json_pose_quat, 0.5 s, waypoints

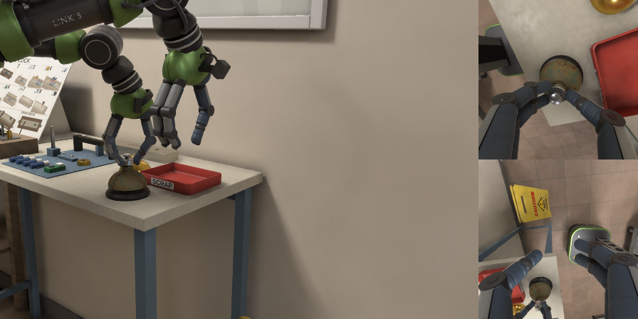R 457 -364 1054, -7 -1 -100, -98 -16 7, 45, tips 0 -31 146, 12 30 146, -12 30 146. L 501 -116 963, -10 3 -99, 96 -25 -11, 19, tips 0 18 146, 12 -18 147, -12 -18 147. Base. Camera 12 -927 1196, 70 68 -24, 70 -71 4
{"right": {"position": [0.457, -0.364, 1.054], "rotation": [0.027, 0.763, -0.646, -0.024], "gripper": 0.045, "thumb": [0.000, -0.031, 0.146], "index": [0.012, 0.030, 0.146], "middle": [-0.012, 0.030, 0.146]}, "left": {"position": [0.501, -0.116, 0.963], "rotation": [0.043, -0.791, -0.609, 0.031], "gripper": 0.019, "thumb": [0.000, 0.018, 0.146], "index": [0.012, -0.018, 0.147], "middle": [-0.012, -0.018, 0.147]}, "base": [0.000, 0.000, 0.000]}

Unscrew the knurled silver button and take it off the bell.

{"right": {"rotation": [0.027, 0.763, -0.646, -0.023], "thumb": [0.000, -0.031, 0.145], "index": [0.012, 0.031, 0.146], "middle": [-0.012, 0.031, 0.146]}, "left": {"position": [0.500, -0.114, 0.958], "rotation": [0.025, -0.432, -0.900, 0.049], "gripper": 0.002, "thumb": [0.000, -0.002, 0.137], "index": [0.012, -0.003, 0.141], "middle": [-0.012, 0.000, 0.140]}}
